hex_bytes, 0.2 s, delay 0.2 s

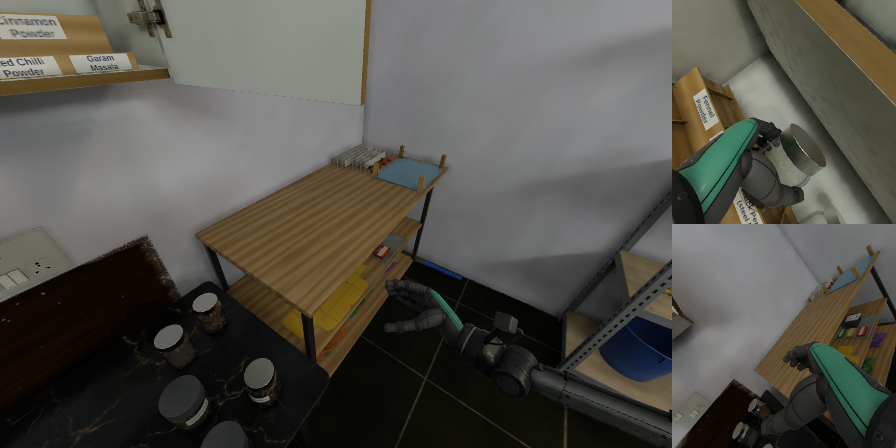R 115 450 331, -97 16 18, 18 -1 98, 91, tips 15 -6 124, 21 99 125, 4 100 125, -12 100 122, -28 99 105. L -789 -121 286, -36 -13 92, 93 3 37, 73, tips 15 -3 124, 21 -91 126, 4 -91 125, -13 -91 122, -27 -88 109. Base. Head 0 36. Camera 1468, 0 59 81, 100 0 0

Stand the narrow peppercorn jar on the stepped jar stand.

8008008008008008000E88008008008008008008008008008008008008008008007937FE95F7FD77B7F6644800800800800800800800800800800800800800800800800800800800800
